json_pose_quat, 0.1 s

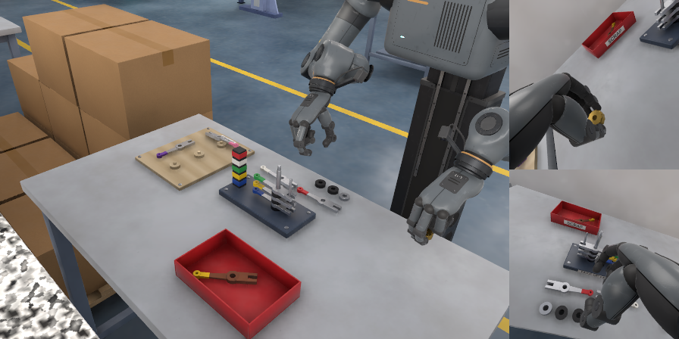R 471 -23 109, -4 32 -95, 100 -8 -6, 28, tips 17 16 108, 27 76 109, 6 44 75, -13 40 66. L 475 279 76, 1 0 -100, -100 4 -1, 21, tips 17 -27 123, 25 -65 125, 6 -64 125, -14 -42 56. Base. Camera 1130 561 619, -53 -65 -55, -78 62 2
{"right": {"position": [0.471, -0.023, 0.109], "rotation": [0.133, -0.727, -0.667, -0.097], "gripper": 0.028, "thumb": [0.017, 0.016, 0.108], "index": [0.027, 0.076, 0.109], "middle": [0.006, 0.044, 0.075], "ring": [-0.013, 0.040, 0.066]}, "left": {"position": [0.475, 0.279, 0.076], "rotation": [0.001, -0.692, 0.722, -0.004], "gripper": 0.021, "thumb": [0.017, -0.027, 0.123], "index": [0.025, -0.065, 0.125], "middle": [0.006, -0.064, 0.125], "ring": [-0.014, -0.042, 0.056]}, "base": [0.000, 0.000, 0.000]}

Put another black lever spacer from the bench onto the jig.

{"right": {"position": [0.449, -0.025, 0.068], "rotation": [0.134, -0.726, -0.668, -0.093]}, "left": {"gripper": 0.006, "thumb": [0.019, -0.043, 0.119], "index": [0.025, -0.056, 0.122], "middle": [0.005, -0.057, 0.122], "ring": [-0.013, -0.042, 0.056]}}
